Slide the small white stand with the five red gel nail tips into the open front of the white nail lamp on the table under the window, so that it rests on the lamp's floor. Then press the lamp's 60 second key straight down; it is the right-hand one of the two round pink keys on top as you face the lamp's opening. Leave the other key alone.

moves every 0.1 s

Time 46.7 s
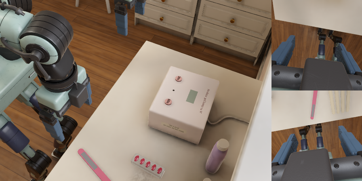C552 R465637334500600500454500411094e393579354 L497636415500600500454500411094e437577460

L500500500500500500497
L500504493499500498500
L499509482498500496496
L498517469496501493500
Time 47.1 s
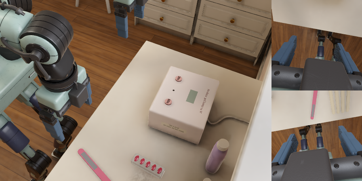C552 R465637334500600500454500411094e393579354 L497638411503600498454500411087e437577460

L498523458495501491495
L498527450494501489500
L498529445494501487495
L498530443493501487500
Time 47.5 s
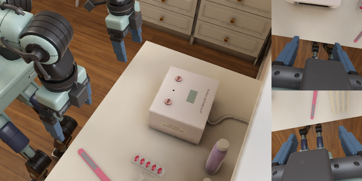C552 R465637334500600500454500411094e393579354 L496647394516598492453500412077e438577456

L498531443493501486496
L498532444492501487500
L498533445493501486496
L499534446492501487500
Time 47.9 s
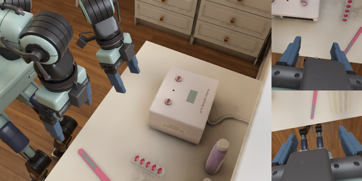C552 R465637334500600500454500411094e393579354 L495659375531594483452500412069e440579447

L499535446492501486496
L500536447492501487500
L501537448493501486500
L502539452493501487500
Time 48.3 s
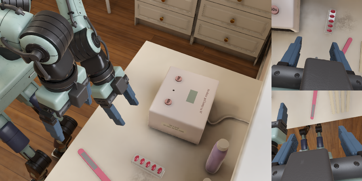C552 R465637334500600500454500411094e393579354 L495671356545586475451500413065e441583433

L503539456493501487497
L504536464493501489500
L505531472494501490500
L505522482
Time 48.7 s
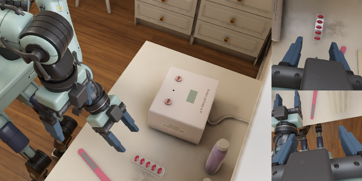C552 R465637334500600500454500411094e393579354 L495684344555577468450500414062e438590416

L503511491498500496500
L502503497
hold
hold
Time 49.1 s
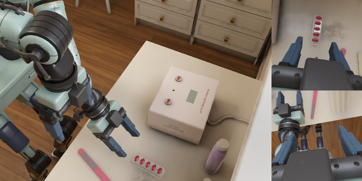C552 R465637334500600500454500411094e393579354 L496685343557575467450500413062e437592412

L501501500500500499500
L505508498499500497500
L509516496497500494496
L513524493495500492500
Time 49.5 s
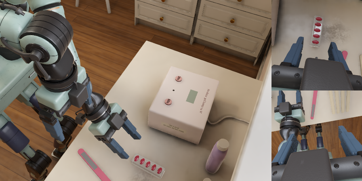C552 R465637334500600500454500411094e393579354 L498689342560572466450500413058e436593410

L515527492495500491497
L514528493495500492500
L511526494496500494497
L507522496
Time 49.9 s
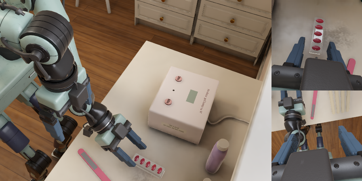C552 R465637334500600500454500411094e393579354 L502698340566565462450500413052e441602405

L505517497
L503511498
hold
hold
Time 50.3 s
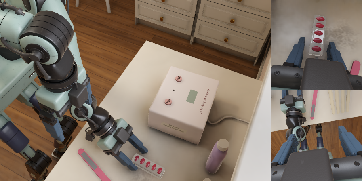C552 R465637334500600500454500411094e393579354 L503702339566564462450500413052e443606404

L500500500500500500460
L500500500500500500460
L500500500500500500460
L500500500500500500490
L500500500500500500490
L500500500500500500490
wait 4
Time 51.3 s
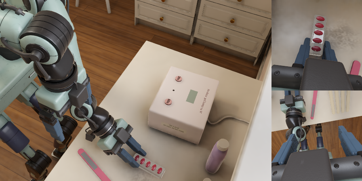C552 R465637334500600500454500411094e393579354 L503702339566564462450500413031e443606404

L496491505
L491484510
L481479520
L473483530500499500500e491471520
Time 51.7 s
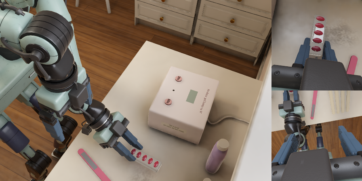C552 R465637334500600500454500411094e393579354 L501698342566564462450500413031e442601407

L466489540500498500500
L464494547
L468498553500498500500
L474499558500497500500
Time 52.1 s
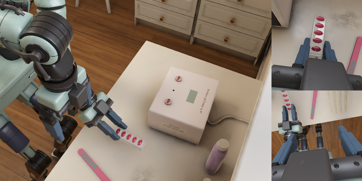C552 R465637334500600500454500411094e393579354 L488695360567564463452500412031e441592416

L483501561500497500500
L491502563500497500500e516491539
L502503563500497500500e522496545
L512503562500496500500e525500551
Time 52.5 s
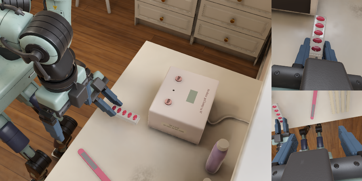C552 R465637334500600500454500411094e393579354 L486695382568564465455500411031e446588429

L521504557500496500500e523504553
L526504552500496500500e520506552
L526504543e515506545
L524502534500498500500e510505536
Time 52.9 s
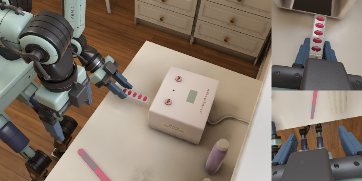C552 R465637334500600500454500411094e393579354 L494696399570564468459500409031e453590446

L516501520e506503521
L508501509e503502510
hold
hold
